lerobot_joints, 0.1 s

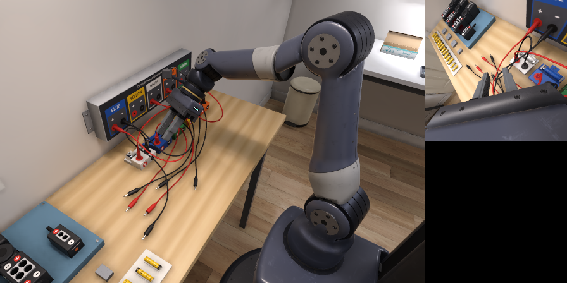R joints 14 26 86 48 72 91, 529 41 143, 22 67 -71, 87 -47 -17, 30. Torso joints 361. Base. Camera 146 486 625, 35 -67 -66, -86 -51 7
{"j1.pos": 14.4, "j2.pos": 26.1, "j3.pos": 86.0, "j4.pos": 47.7, "j5.pos": 71.8, "j6.pos": 90.5, "grip.pos": 28, "t1.pos": 361.2, "forward.pos": 0.0, "left.pos": 0.0, "turn_left.pos": 0.0}

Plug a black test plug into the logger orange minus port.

{"j1.pos": 15.1, "j2.pos": 26.1, "j3.pos": 86.7, "j4.pos": 45.7, "j5.pos": 76.5, "j6.pos": 82.4, "grip.pos": 28, "t1.pos": 361.2, "forward.pos": 0.2, "left.pos": 0.0, "turn_left.pos": 0.0}
